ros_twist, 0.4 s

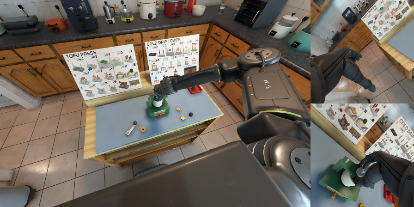R 516 -159 955, 0 0 -100, 100 1 0, 38, tips 13 13 105, 21 64 106, 5 64 106, -9 35 49, -19 34 45. L 326 489 1186, 0 0 -100, -100 0 0, 81, tips 13 10 103, 18 -89 104, 3 -89 105, -11 -90 102, -24 -88 86. Base. Head -17 54. Camera 122 -20 1464, 56 -17 -81, -29 -96 0

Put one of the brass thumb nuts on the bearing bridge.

right_twist: {linear: {x: 0.001, y: 0.000, z: 0.060}, angular: {x: 0.00, y: 0.00, z: 0.00}}
right_gripper: {position: 0.038}
right_thumb: {thumb_x: 0.000, thumb_y: 0.003, thumb_z: 0.000}
right_index: {index_x: -0.002, index_y: -0.001, index_z: 0.000}
right_middle: {middle_x: 0.000, middle_y: 0.000, middle_z: 0.000}
right_ring: {ring_x: 0.000, ring_y: 0.000, ring_z: 0.007}
right_little: {little_x: 0.001, little_y: 0.000, little_z: 0.003}
left_twist: {linear: {x: 0.000, y: 0.000, z: 0.000}, angular: {x: 0.00, y: 0.00, z: 0.00}}
left_gripper: {position: 0.081}
left_thumb: {thumb_x: 0.000, thumb_y: 0.000, thumb_z: 0.000}
left_index: {index_x: 0.000, index_y: 0.000, index_z: 0.000}
left_middle: {middle_x: 0.000, middle_y: 0.000, middle_z: 0.000}
left_ring: {ring_x: 0.000, ring_y: 0.000, ring_z: 0.000}
left_little: {little_x: 0.000, little_y: 0.000, little_z: 0.000}
cmd_vel: {linear: {x: 0.000, y: 0.000}, angular: {z: 0.000}}
head: {pan: 0.00, tilt: 0.00}
